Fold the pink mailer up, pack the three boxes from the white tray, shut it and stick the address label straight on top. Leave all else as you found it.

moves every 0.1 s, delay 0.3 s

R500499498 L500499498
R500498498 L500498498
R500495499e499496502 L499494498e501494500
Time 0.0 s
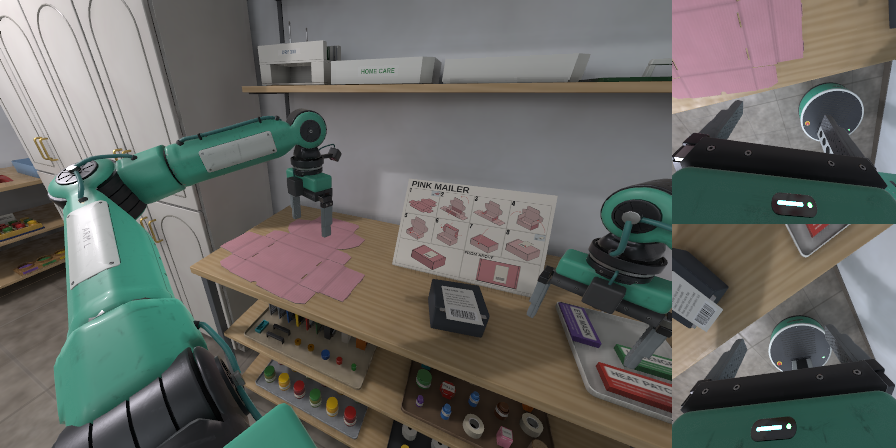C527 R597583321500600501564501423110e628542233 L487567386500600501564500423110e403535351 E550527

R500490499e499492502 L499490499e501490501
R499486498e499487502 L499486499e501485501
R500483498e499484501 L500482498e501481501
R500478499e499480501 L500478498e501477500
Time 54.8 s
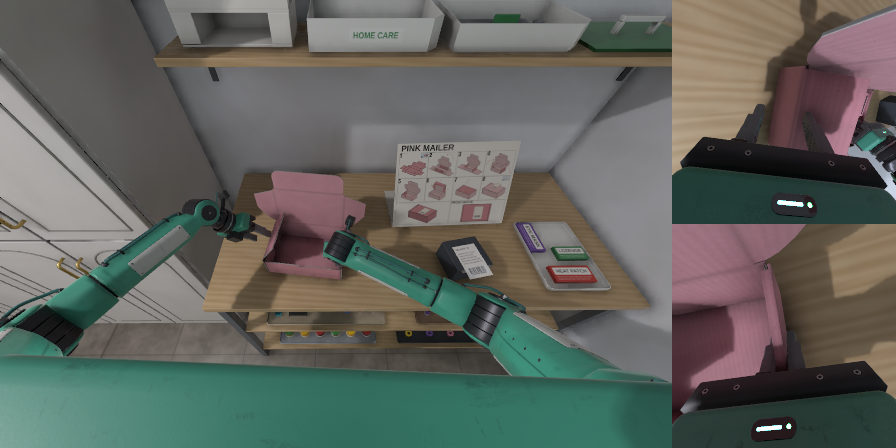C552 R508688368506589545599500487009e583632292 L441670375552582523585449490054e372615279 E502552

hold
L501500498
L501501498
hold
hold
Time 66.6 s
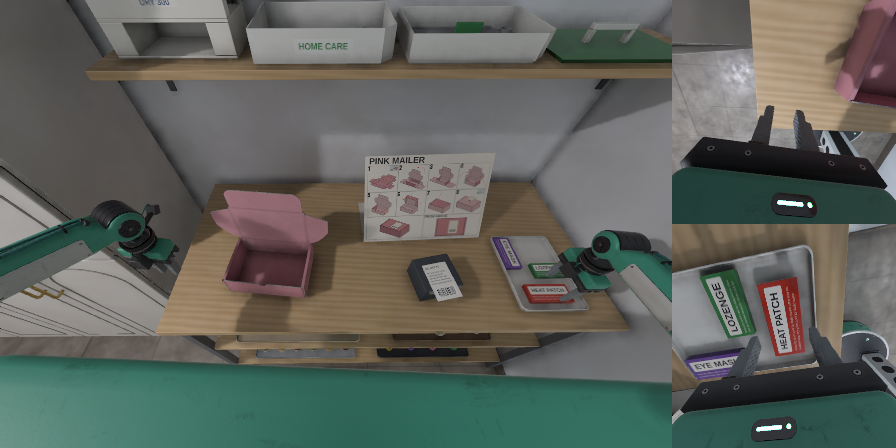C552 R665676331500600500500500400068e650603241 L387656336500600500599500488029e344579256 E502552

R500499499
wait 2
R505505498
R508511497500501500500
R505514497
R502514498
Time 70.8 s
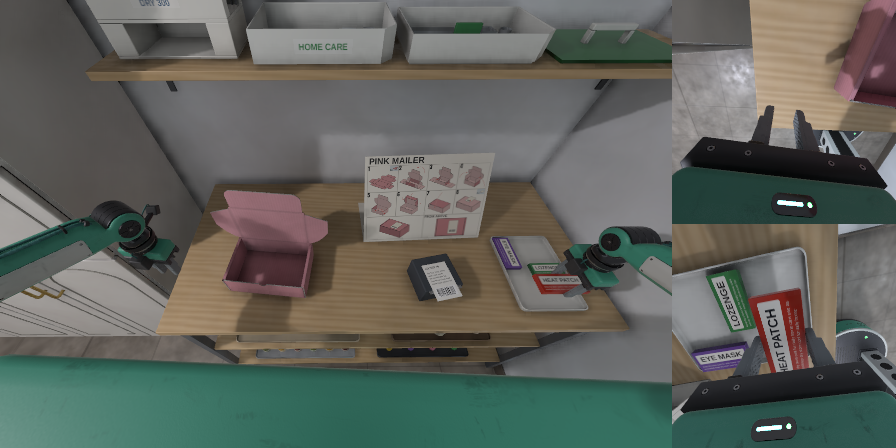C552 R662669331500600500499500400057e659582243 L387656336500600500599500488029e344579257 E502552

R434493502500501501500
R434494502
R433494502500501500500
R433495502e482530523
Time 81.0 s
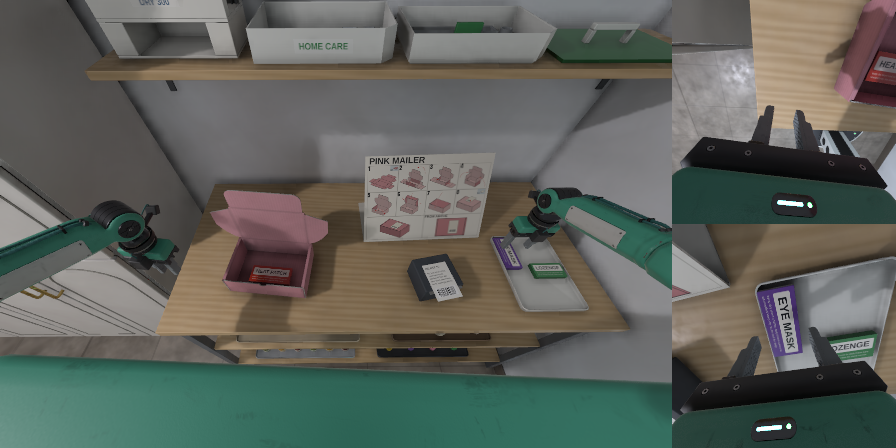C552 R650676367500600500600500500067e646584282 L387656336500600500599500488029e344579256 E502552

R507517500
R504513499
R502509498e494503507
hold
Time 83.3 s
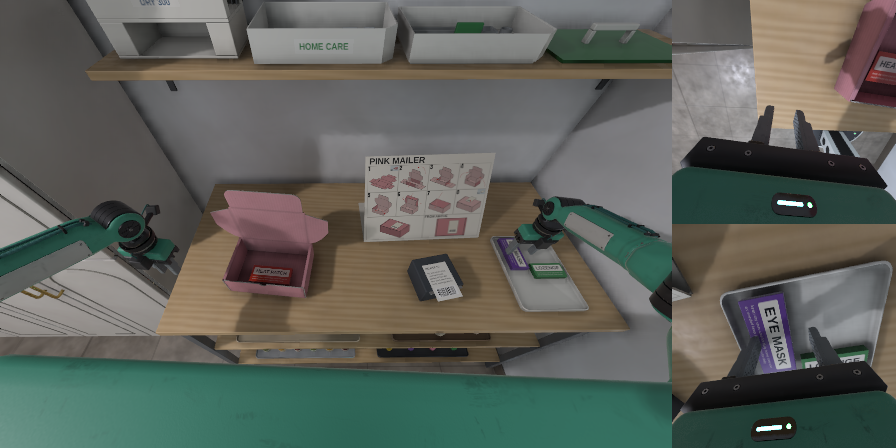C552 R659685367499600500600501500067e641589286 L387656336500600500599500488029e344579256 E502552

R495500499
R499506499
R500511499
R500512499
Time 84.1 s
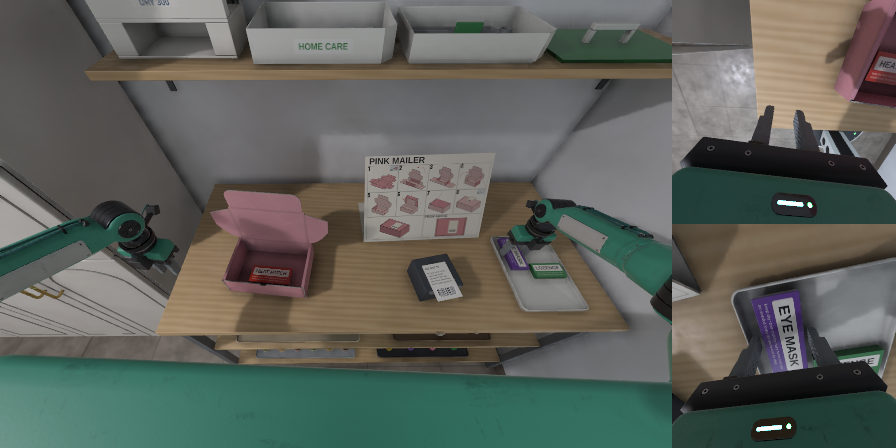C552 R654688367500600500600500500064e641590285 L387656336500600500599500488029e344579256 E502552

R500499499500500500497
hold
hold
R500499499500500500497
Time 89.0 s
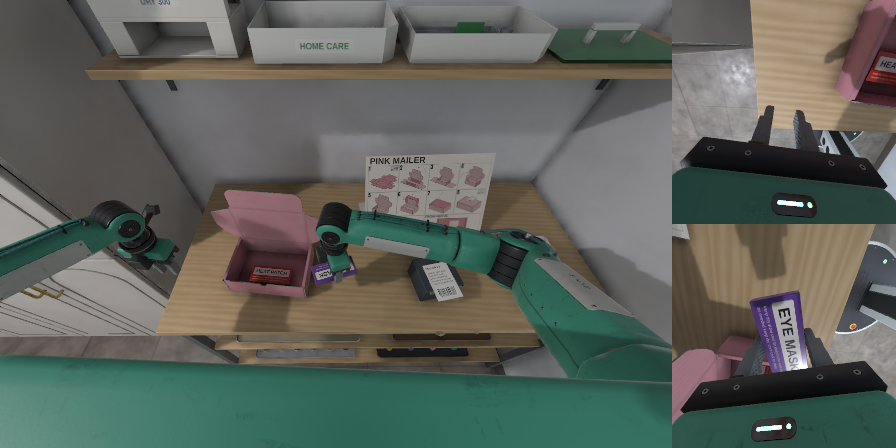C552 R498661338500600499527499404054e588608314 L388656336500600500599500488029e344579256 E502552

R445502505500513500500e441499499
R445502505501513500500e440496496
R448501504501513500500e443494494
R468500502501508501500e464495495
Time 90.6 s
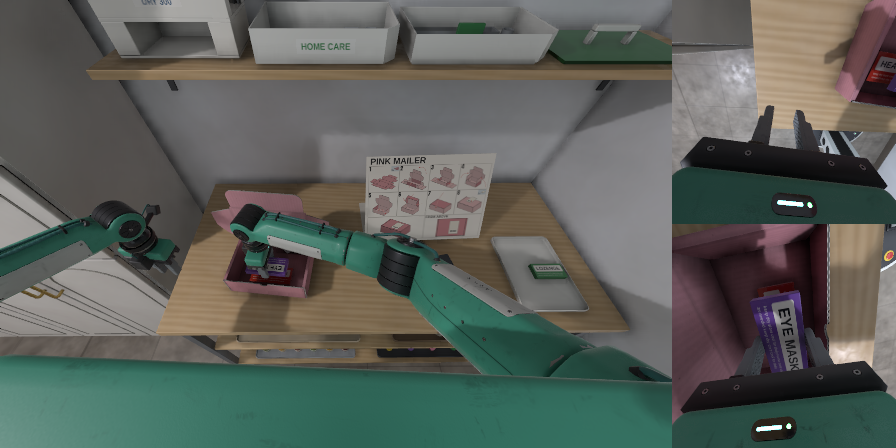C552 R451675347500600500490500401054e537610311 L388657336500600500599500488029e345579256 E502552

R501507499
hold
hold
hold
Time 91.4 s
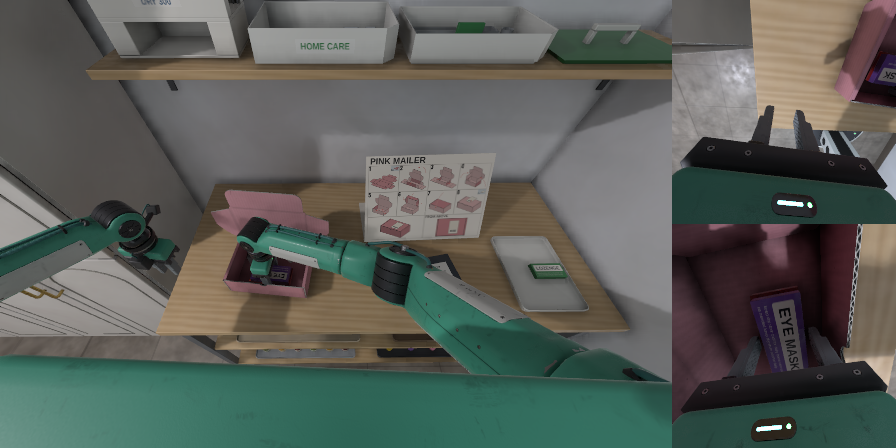C552 R451686347500600500490500401067e534612308 L388656336500600500599500488029e345579256 E502552

R502498498
hold
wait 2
R501475499
R502452499
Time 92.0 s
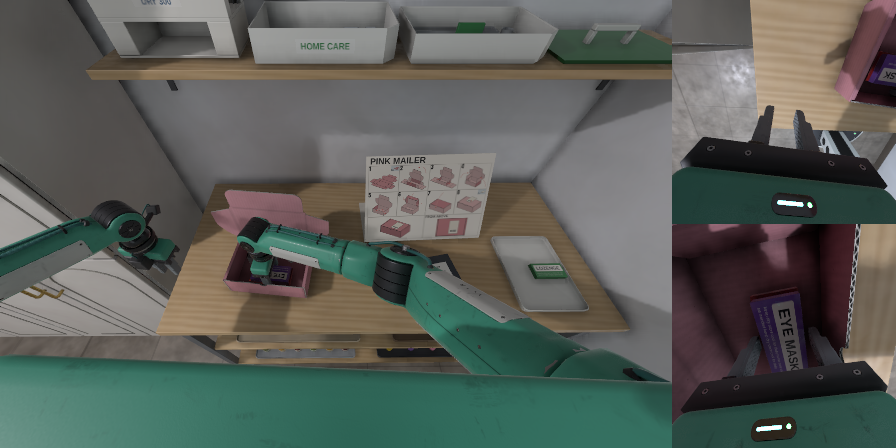C552 R451686347500600500490500401067e534612308 L388656336500600500599500488029e345579256 E502552

R509444498
R521452496e526489516
R541469492e544498513
R560487489e560507506
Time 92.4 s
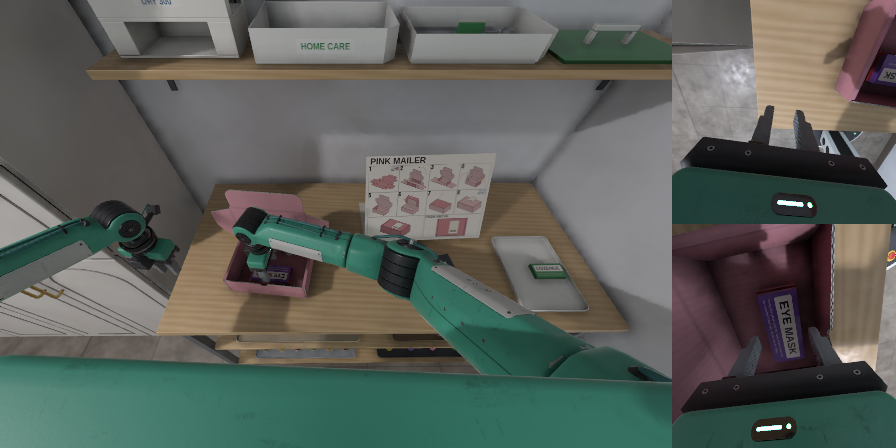C552 R452673347500600500490500401067e537610311 L388656336500600500599500488029e345579256 E502552

R569496487500499500500e567511499
R570497487e567507495
R570498487499499499500e565504492
R569498487499499499500e565501488
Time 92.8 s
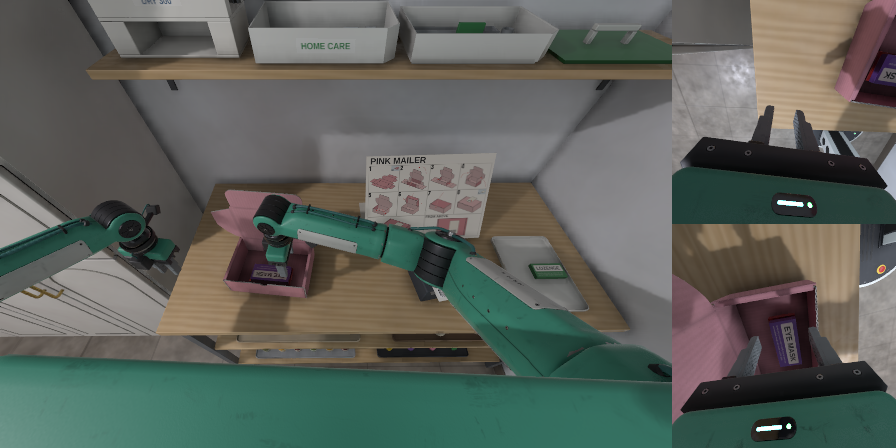C552 R470662344500600500490500401067e556610315 L388656336500600500599500488029e345579256 E502552

R569498489e564498485
R570498491499499500497e564494481
R571499494499499500500e562490479
R571499498e559486477
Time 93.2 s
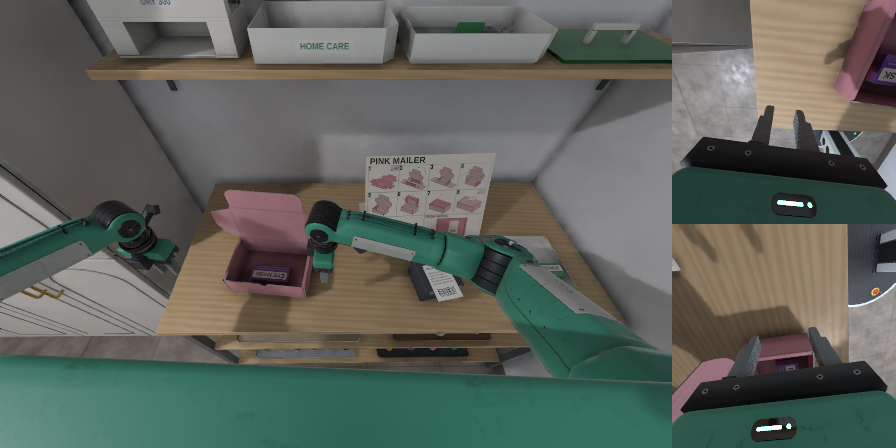C552 R499661339500600501492501400067e584612312 L388656336500600500599500488029e344579256 E502552

R569499503500499499500e554484475
R569499506e550482474
R568500508500499500500e547480473
R568500509e543479472
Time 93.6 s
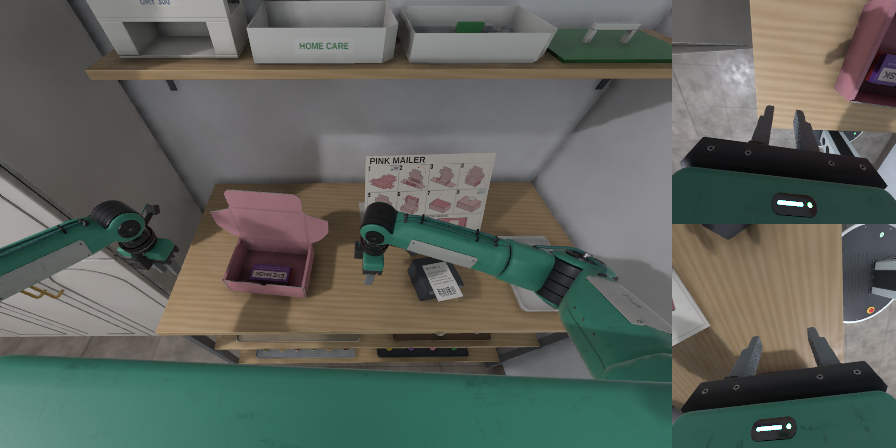C552 R528661338500600500493500400064e611608303 L387656336500600500599500488029e344579256 E502552

R569499510500499500500e538478471
R569500509e534478471
R568500509500499500500e530478473
R568500509500499500500e526479474
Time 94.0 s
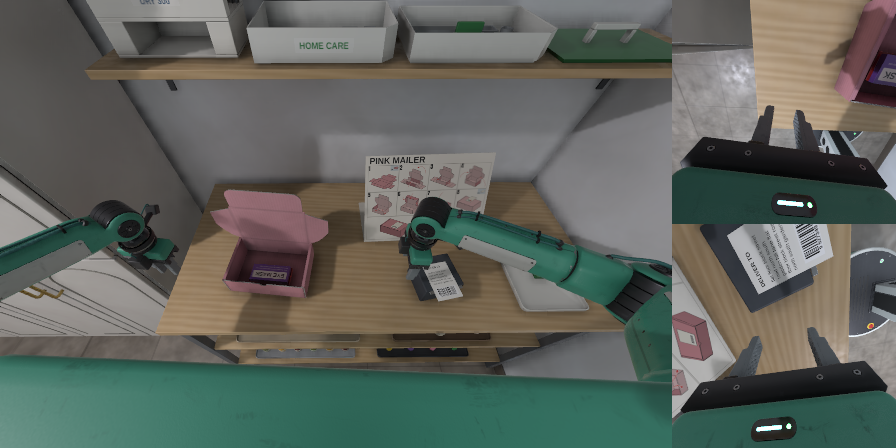C552 R557660341500600500494500400064e632599290 L387656336500600500599500488029e344578256 E502552

R567500509500499499500e522481476
R566500509500499499500e518483478
R564501508500499500500e514486481
R562503506e511488484
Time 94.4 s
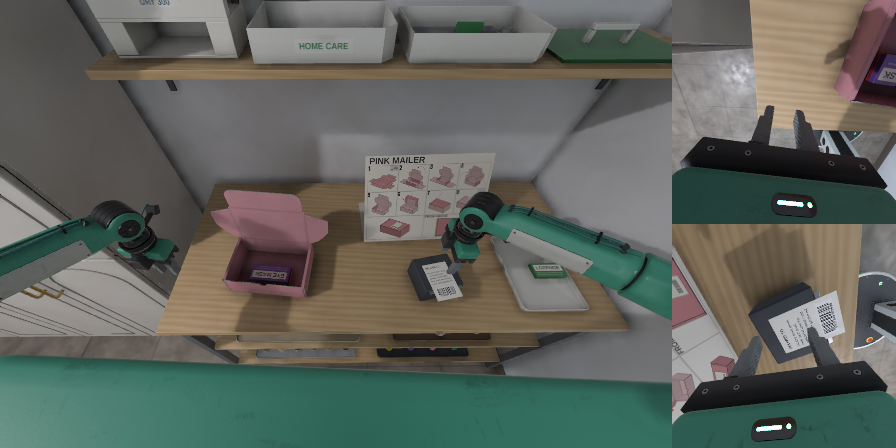C552 R586661346500600500496500400064e646590278 L387656336500600500599500488029e344579256 E502552

R558506504e509490487
R555507503500499499497
R553508502
R550509502
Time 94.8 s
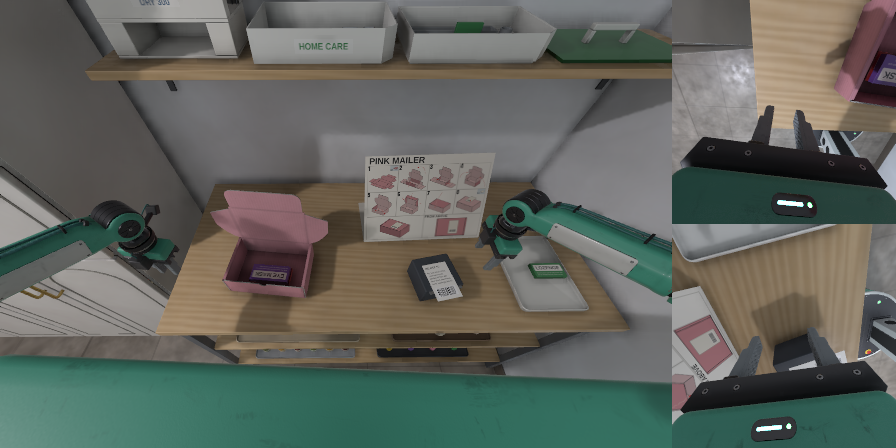C552 R613662349500600500497500400064e652583269 L387656336500600500599500488029e344579256 E502552

R549510500501499500500
R548511500
R549511500
R549511500
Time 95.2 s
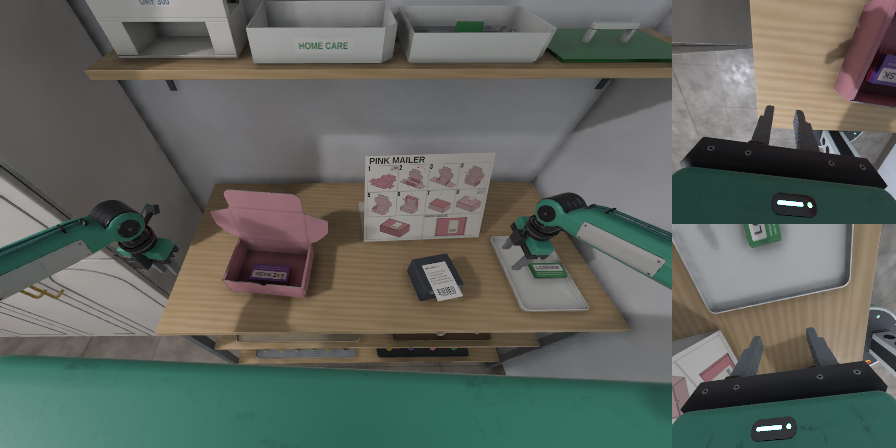C552 R636666350500600499498499400061e655580264 L387656336500600500599500488029e344579256 E502552

R549511500e497502507
R548510500500499499500
R548509501
R545510500
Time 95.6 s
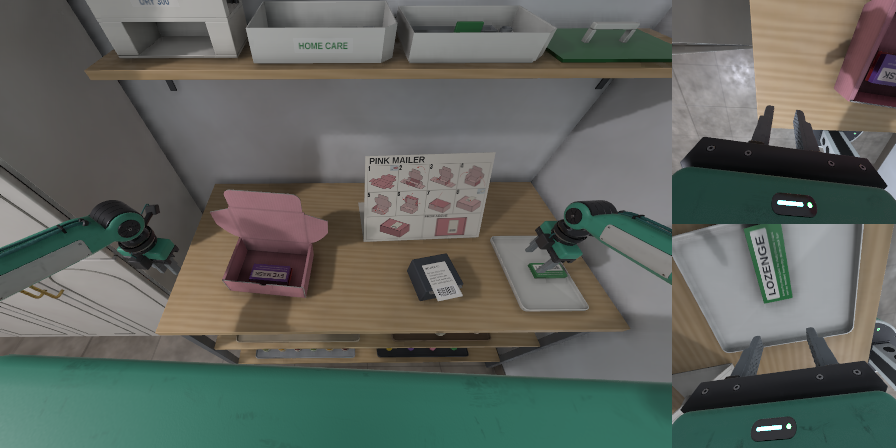C552 R657671350500600500499500400061e655581263 L387656336500600500599500488029e344579256 E502552

R528506499
R510501499
hold
hold
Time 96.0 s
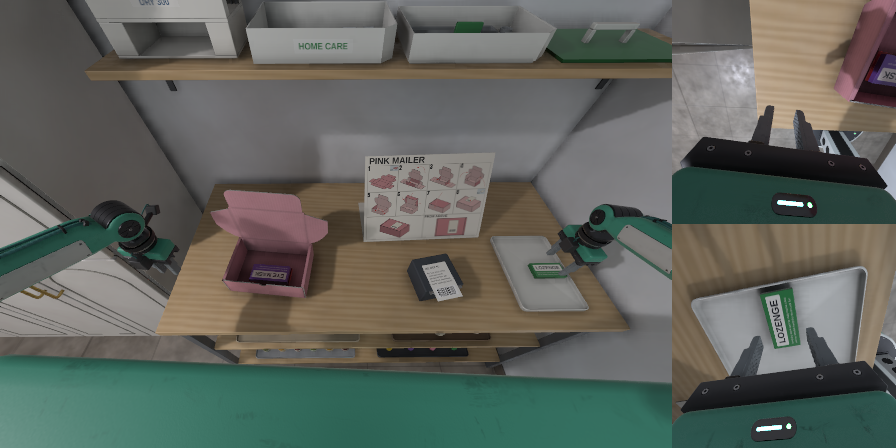C552 R676676350500600500500500400061e652584267 L387656336500600500599500488029e344579256 E502552

hold
hold
R499499500
R498499500
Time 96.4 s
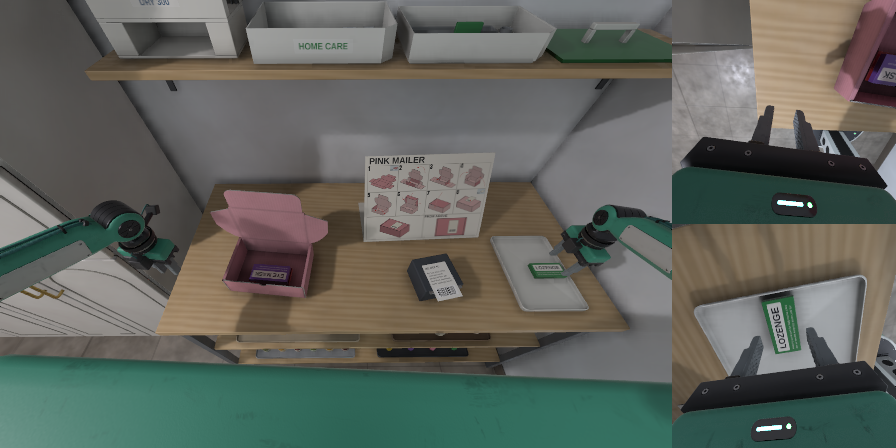C552 R677676350500600500500500400061e652584268 L387656336500600500599500488029e344579256 E502552

hold
hold
hold
R500511498500499500500
R500522498
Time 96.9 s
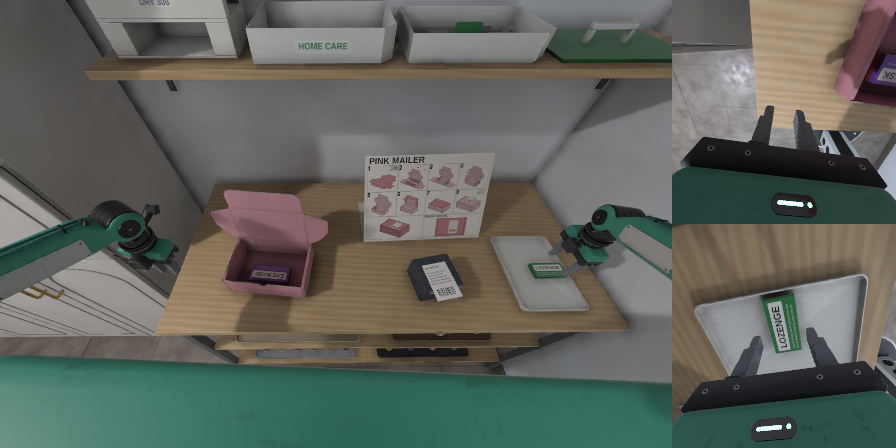C552 R677676351500600500500500400061e652584268 L387656336500600500599500488029e344579256 E502552

R499524499
R500519499
R500516499
R499513498
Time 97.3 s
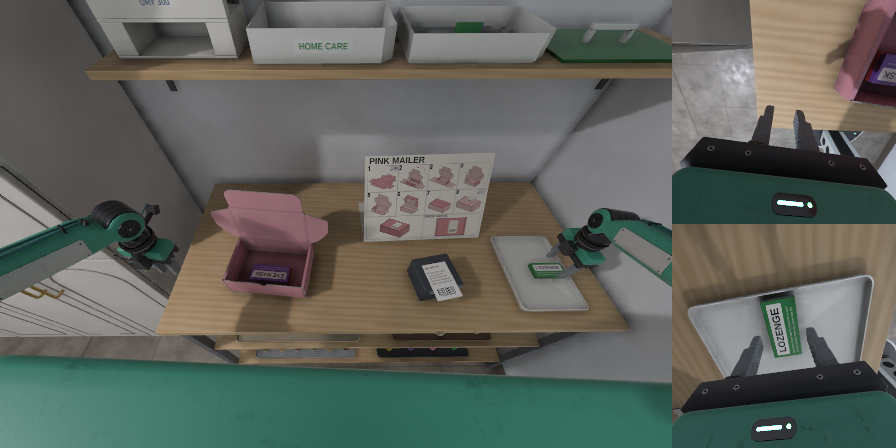C552 R677680351500600500501500400061e650587270 L387656336500600500599500488029e344579256 E502552

R499507498
R500501499
hold
R499499500500500500497
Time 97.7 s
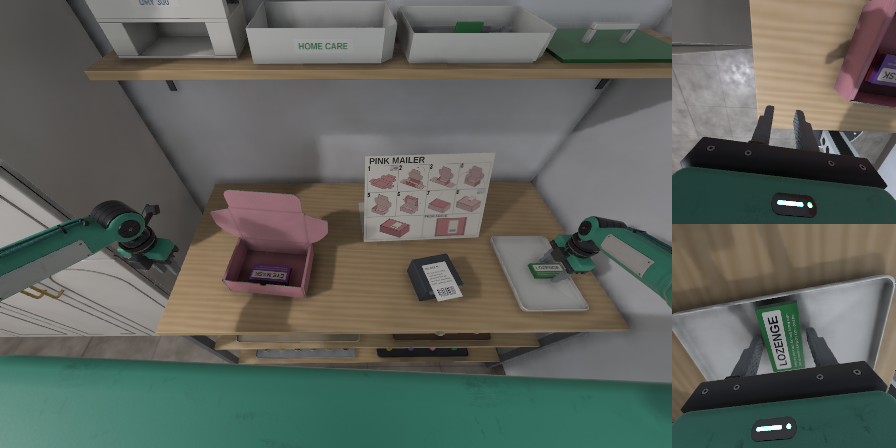C552 R677688350500600500501500400061e647591272 L387656336500600500599500488029e344579256 E502552

R499499499
R500499499500500500497
hold
R499499499500500500497
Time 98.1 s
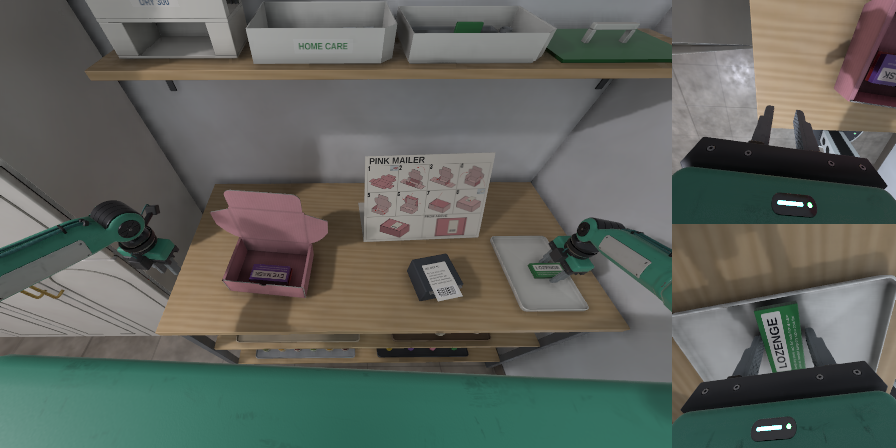C552 R677689351500600500501500400058e647592273 L387656336500600500599500488029e344579256 E502552

hold
R500498499500500500497
hold
R500499499501500500497
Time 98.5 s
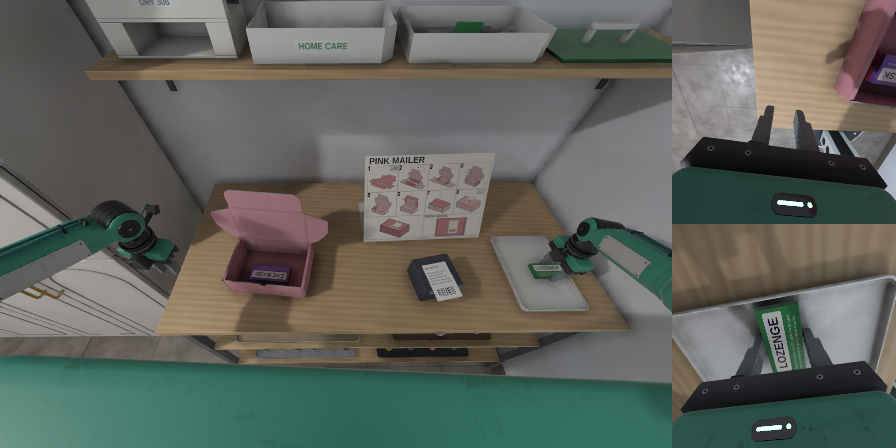C552 R677689350500600500501500400052e647592273 L387656336500600500599500488029e344579256 E502552

hold
R499499499500500500500
hold
hold
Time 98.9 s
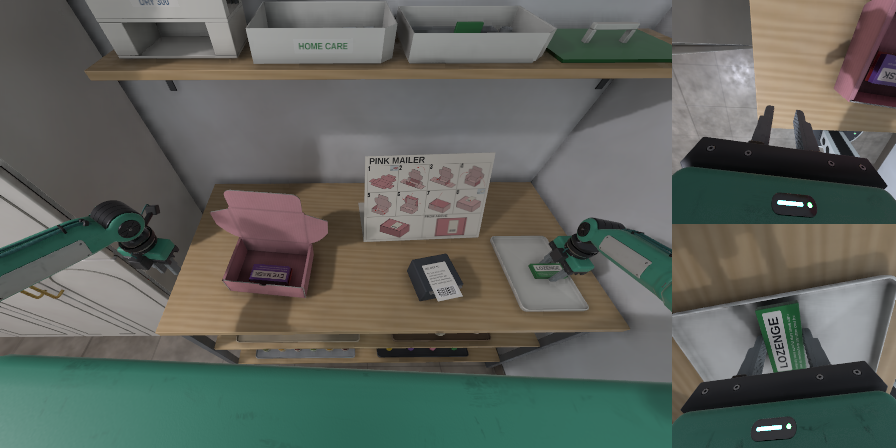C552 R677689350500600500501500400049e647592272 L387656336500600500599500488029e344579256 E502552

hold
R500479499
R499460499
R495450498e517472486
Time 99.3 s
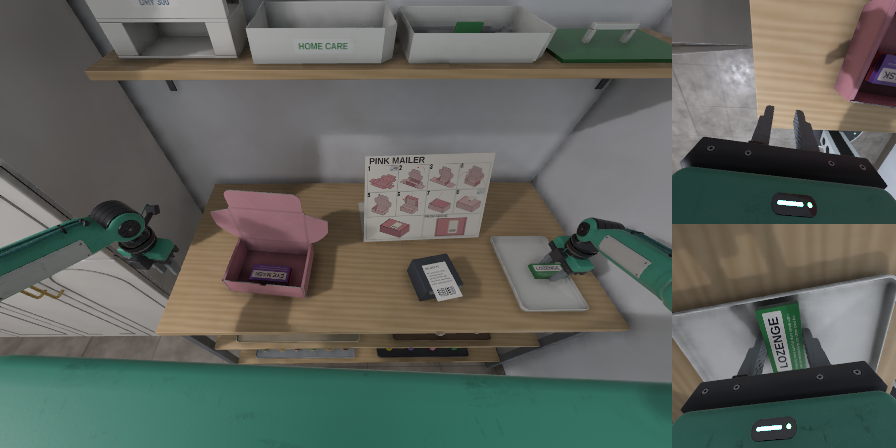C552 R677689350500600500501500400049e647592272 L387656336500600500599500488029e344579256 E502552

R486452498
R466463498
R445477498500501501500
R434487497
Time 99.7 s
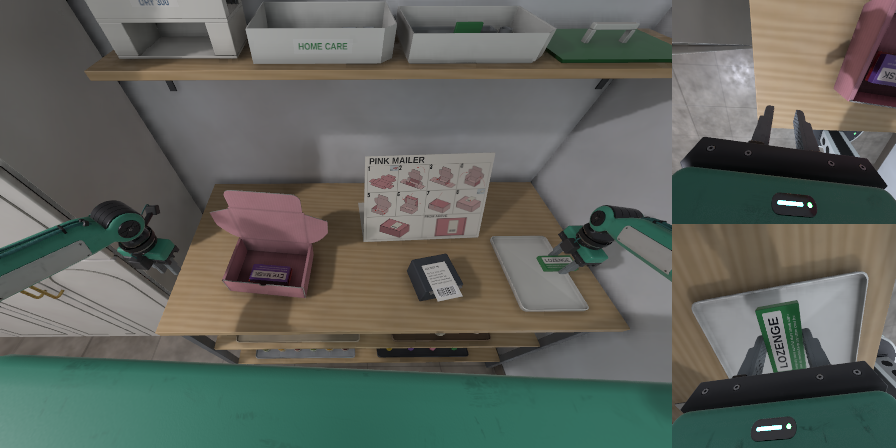C552 R675673350500600500501500400049e652584268 L387656336500600500599500488029e343579256 E502552

R431491496500501500500
R430494496500501500500e498502505
R430494495e496504510
R431493496500501501500e494507513
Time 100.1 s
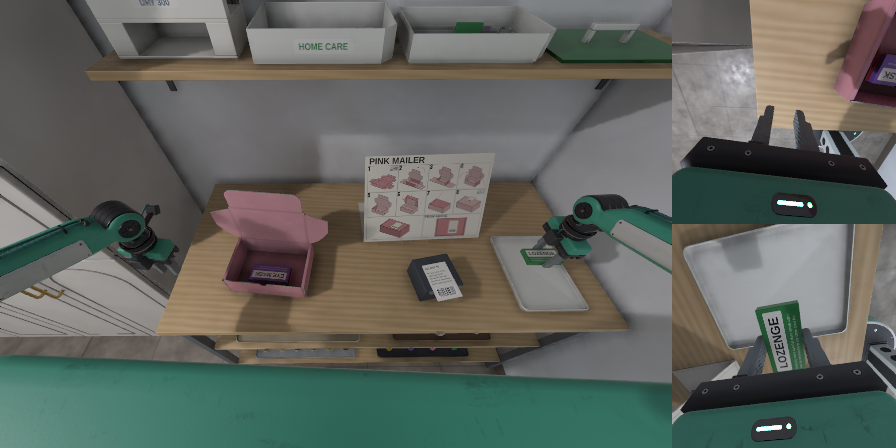C552 R653664350500600500500500400049e656578262 L387656336500600500599500488029e344579256 E502552

R430494495e491511516
R431495494500501501500e489513519
R431496493500501501500e486515522
R431497492500501500500
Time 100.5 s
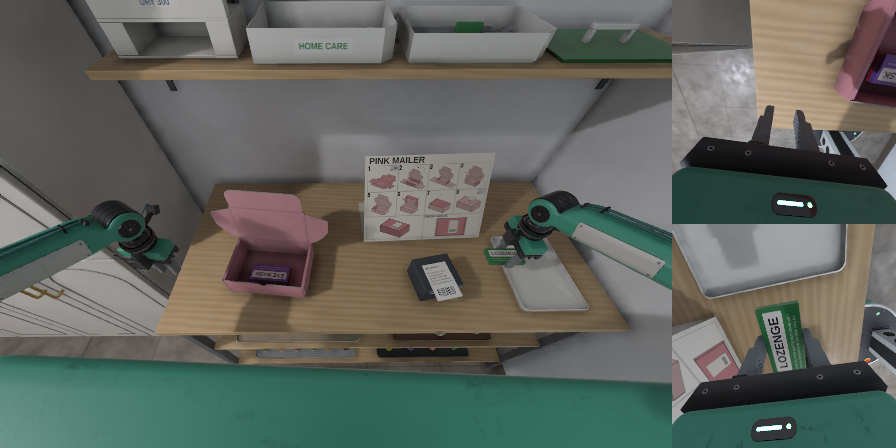C552 R623662348501600500498500400049e655579264 L387656336500600500599500488029e344579256 E502552

R431498491500501500500
R432499490
R432499490500501501500e474521529
R432499490e470521531
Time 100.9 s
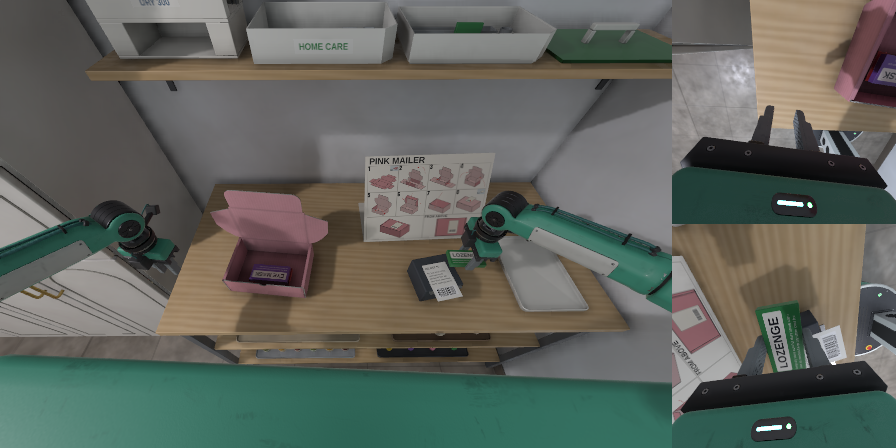C552 R593661346501600500497500400049e650586272 L387656336500600500599500488029e344579256 E502552

R432499490500501500500e465522533
R432499490500501500500e460523532
R432499490500501501500e456522531
R433499490500501501500e453520530
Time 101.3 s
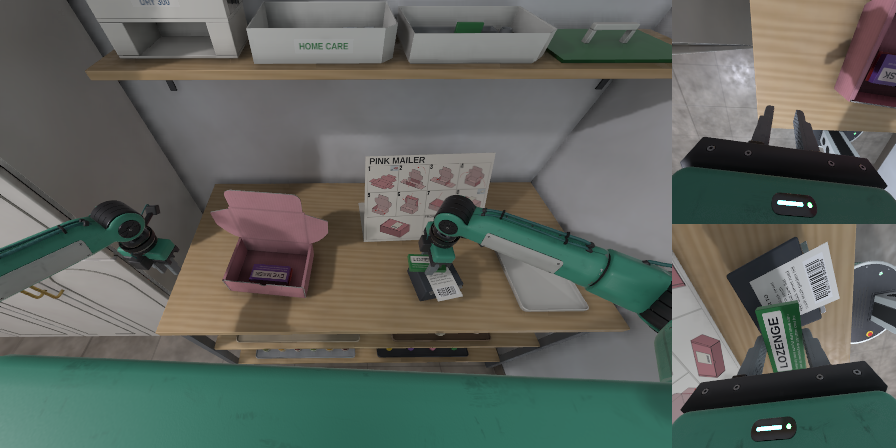C552 R564661342500600500495500400049e639595284 L387656336500600500599500488029e344579256 E502552

R434499491e450519529
R435500493500501500500e447518526
R436500495e445515523
R438500497500501501500e444511521
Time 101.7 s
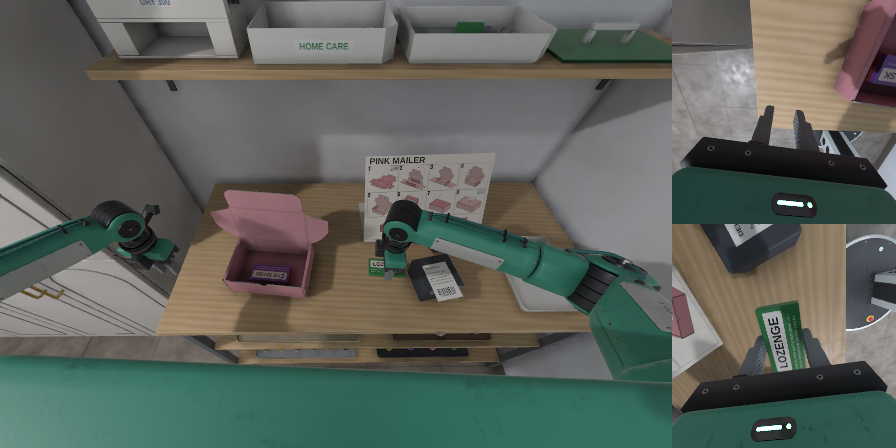C552 R535661339500600500494500400049e622604297 L387656336500600500599500488029e344579256 E502552

R440500499500501501500e445508518
R443500502e445506515
R444501503501501500500e444504513
R444501504e444501510
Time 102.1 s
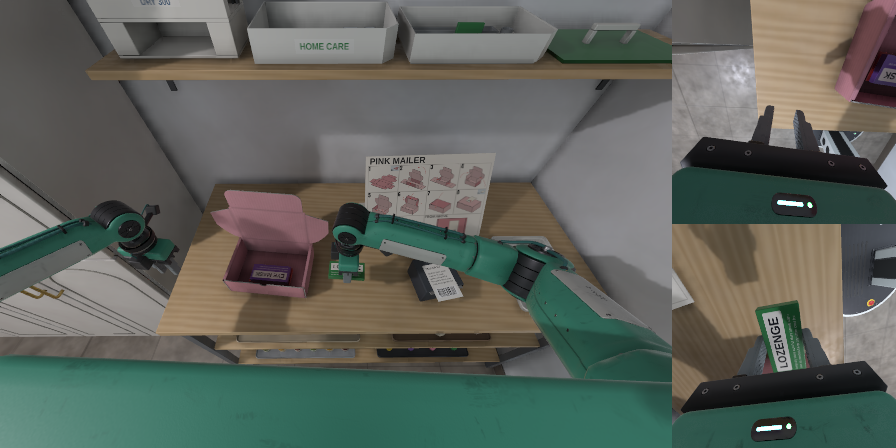C552 R507661337500600499492499400049e598610308 L387656336500600500599500488029e344579256 E502552

R444501504500501501500e443499507
R444501505e443496505
R444501505e442494502
R444500505501501500500e440491499
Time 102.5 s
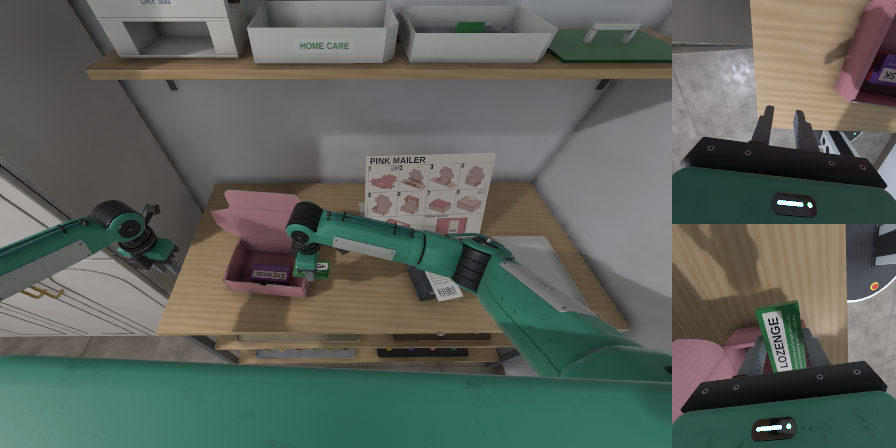C552 R482662339501600500491500400049e575612313 L388656336500600500599500488029e344579256 E502552

R448501504e444489497
R468500502
R490499500
R502499500
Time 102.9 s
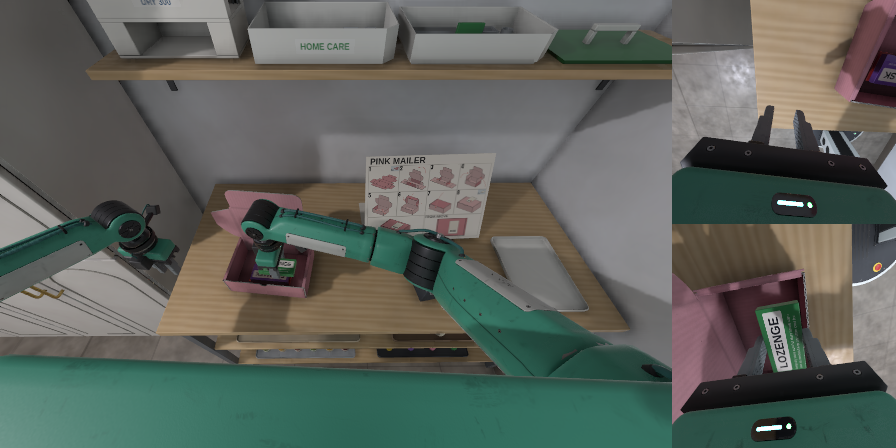C552 R458663341501600499490499401049e550610314 L388657336500600500599500488029e345579256 E502552

hold
hold
hold
hold
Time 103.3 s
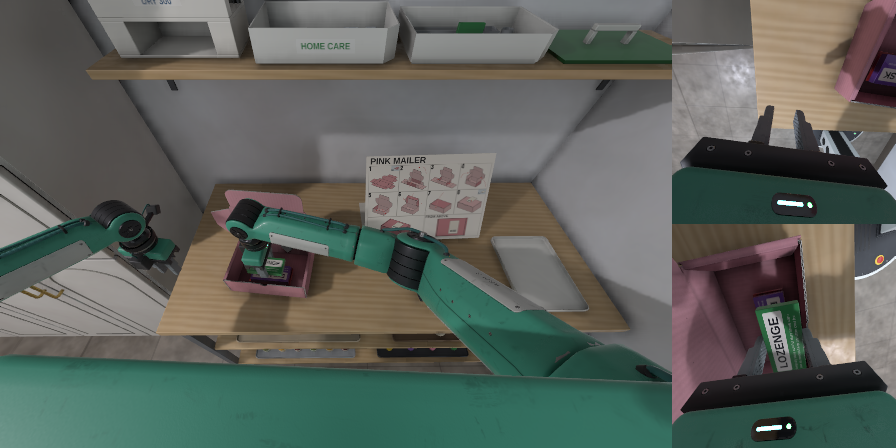C552 R453663342501600500489500401049e541608314 L388656336500600500599500488029e345579256 E502552

hold
hold
R498511509
R494523518
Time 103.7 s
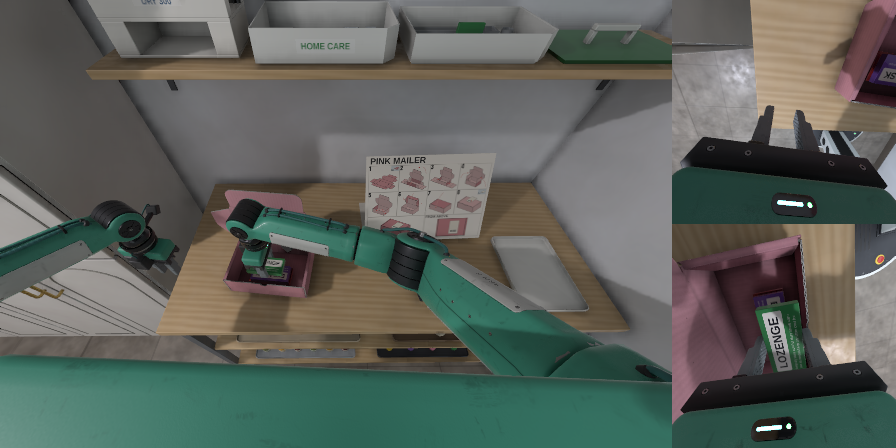C552 R453663342500600500490500401049e542608314 L388656336500600500599500488029e345579256 E502552

R495533514
R498536505
R501530499
R502518498501500501513
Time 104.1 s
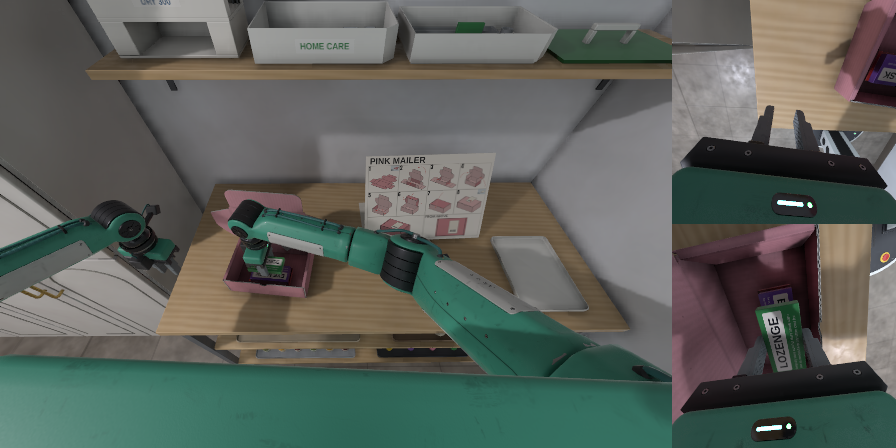C552 R451670347500600499490499401049e538608313 L388656336500600500599500488029e345579256 E502552

R502507499
hold
hold
R500499499
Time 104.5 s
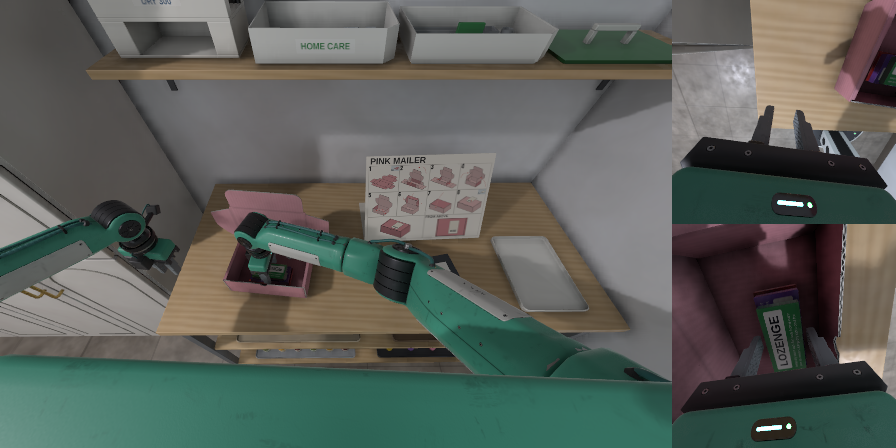C552 R451681347500600500490500401062e535611309 L388656336500600500599500488029e345579256 E502552

hold
hold
hold
hold
hold
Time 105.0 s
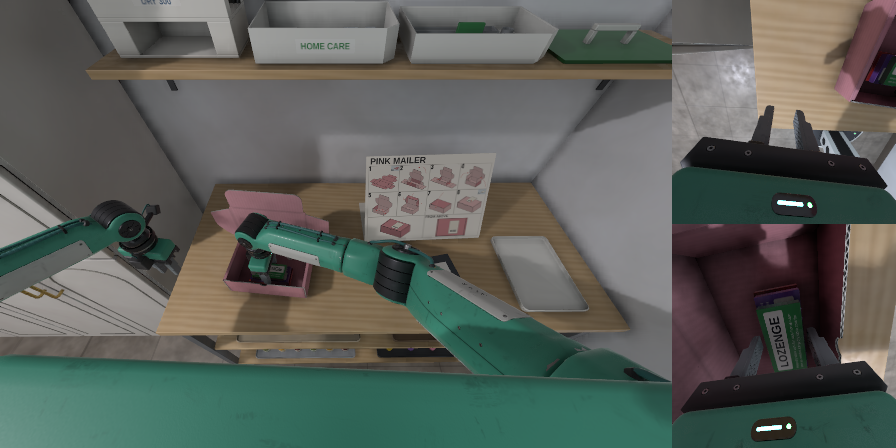C552 R451682348500600500490500401062e535612309 L388656336500600500599500488029e345579256 E502552

R502499499
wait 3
R501477499e503490508 L504487504500500499509
R502455498500498500493e508484515 L506476510500500498517
R505444496501492499500e512482517 L508471513500499498500
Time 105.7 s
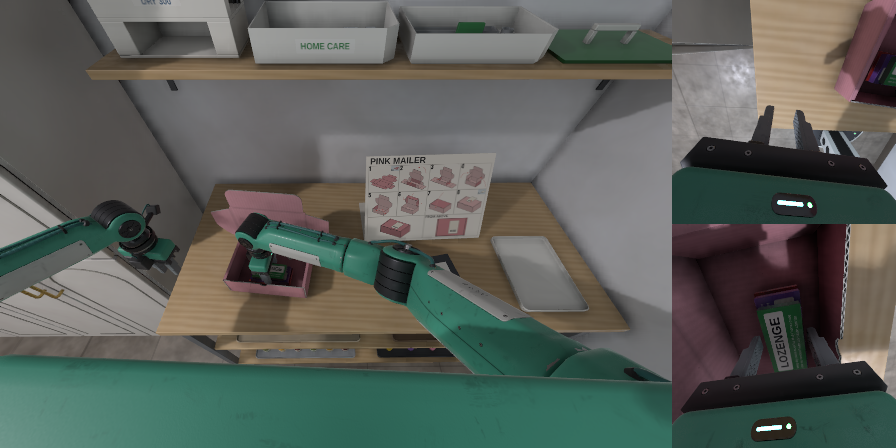C552 R451682348500600500490500401062e535612309 L388656336500600500599500488029e345579256 E502552

R510444491502484499488e515483517 L508471512500499498507
R513442487503476499500e518480518 L508471512500500498500
R515442484503470498488e518476519 L508472512500500498508
R516442484503466497500e516472519 L508472512500499498500
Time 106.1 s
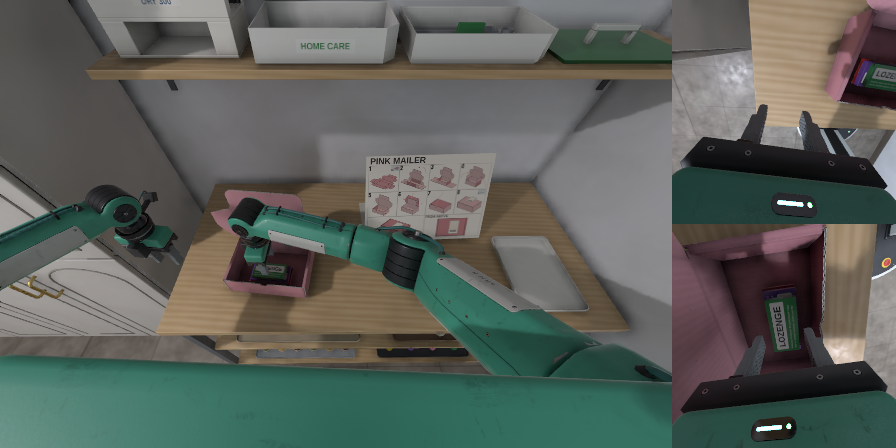C552 R452664346500600501498501400046e539607314 L390647340503600500599497489053e345579258 E502552

R516443487504465497488e515469518 L507472513500499498507
R516446496504464496500e512466517 L509475516501500497500
R515450506505464495489e510464516 L511479520502500497507
R514454514505463494500e508461515 L512481522503499497500
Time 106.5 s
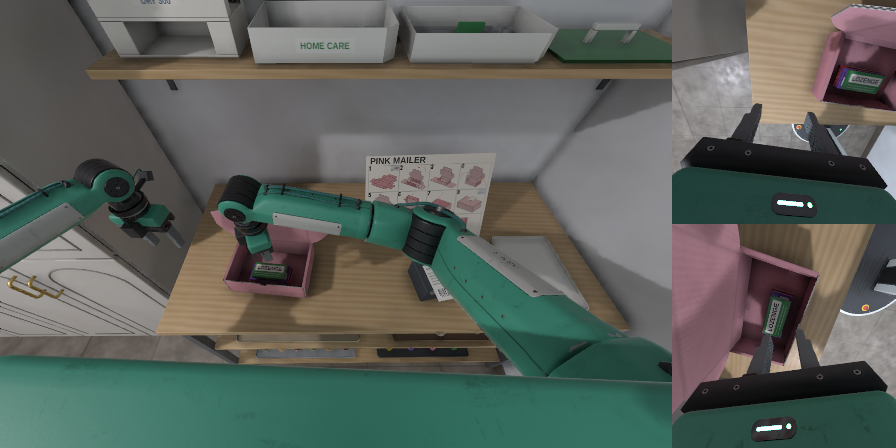C552 R458639341501600507541506409023e548597322 L393635345506600500599494489068e346580262 E502552

R513458521505463494491e508461513 L511482523504499496506
R512466532505465494500e509462511 L512487524505499496500
R511475542506467494500 L514493527506499496505
R510490552506474494500 L515496529507499496500
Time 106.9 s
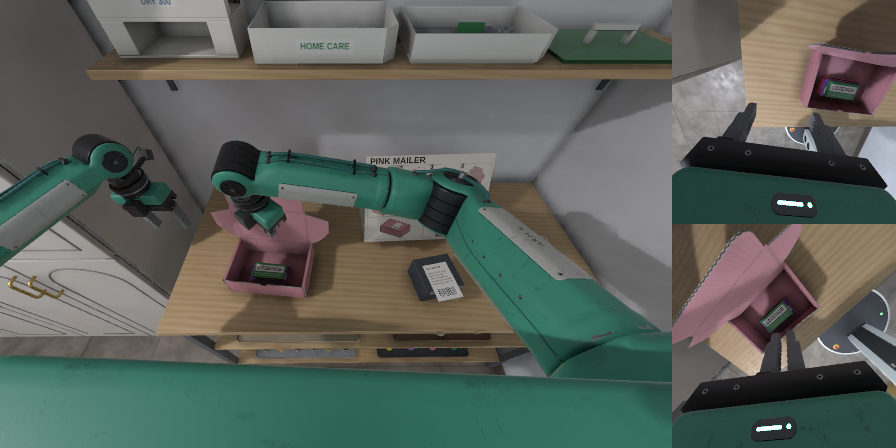C552 R463619344503599515583506444000e553582328 L397627354511599503599490490081e349583269 E502552

R509503554505482495500 L513497527507499496500
R505506534503490497500 L508497517
R502501511 L503498505502500499500
hold
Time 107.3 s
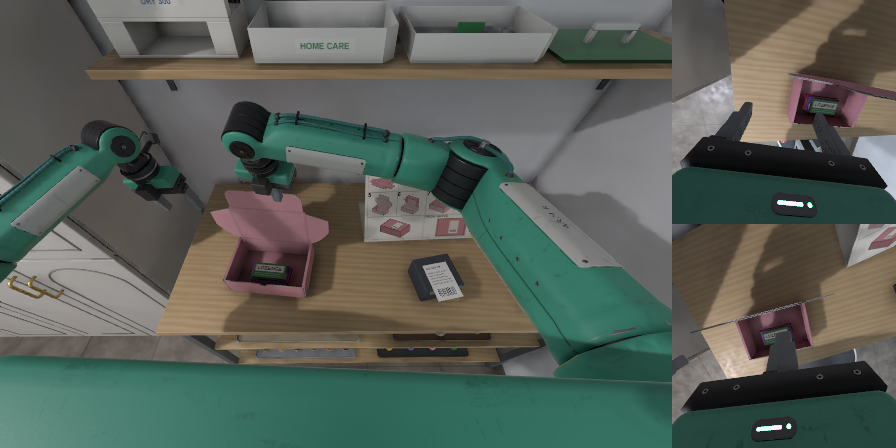C552 R467611363503597524599501484000e557569332 L402624366517598511598484490086e354587276 E502552

hold
hold
hold
R501501500 L503500500
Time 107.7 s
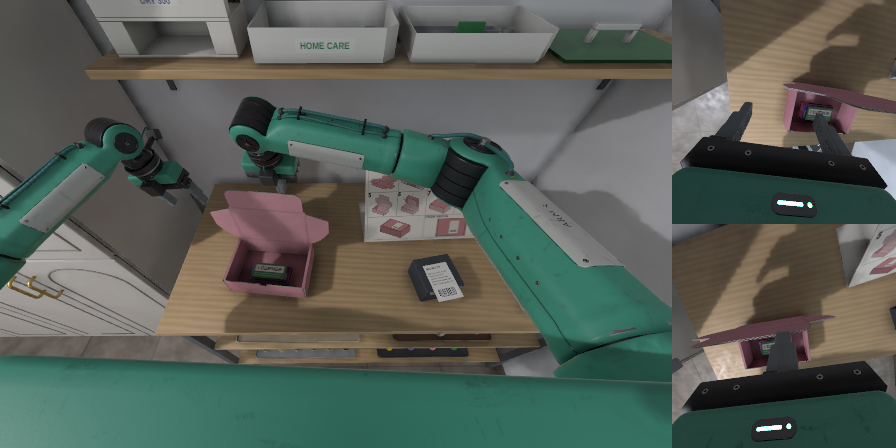C552 R468612369503597526599499490000e557568332 L403623369519597514598483490086e355589278 E502552

R501501500 L503499500
hold
hold
hold
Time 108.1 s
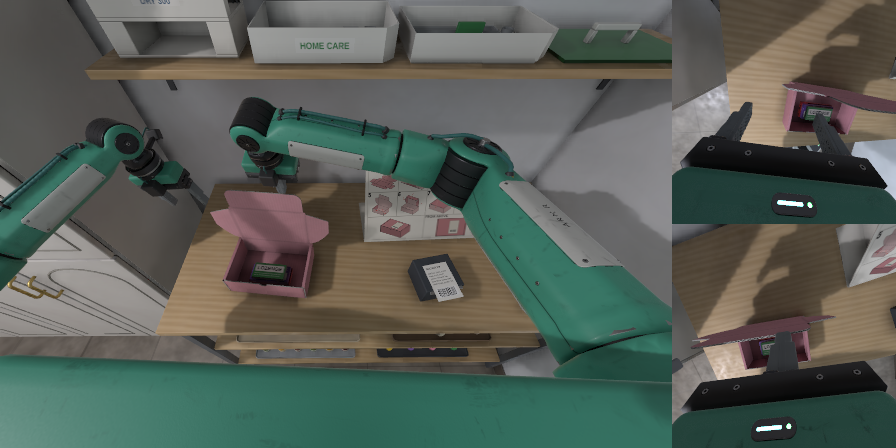C552 R468612369503597526599499489000e556568332 L404624369519597514598483490086e355589278 E502552

R503502500
R504507502
R504512501
R502514498
R500511490
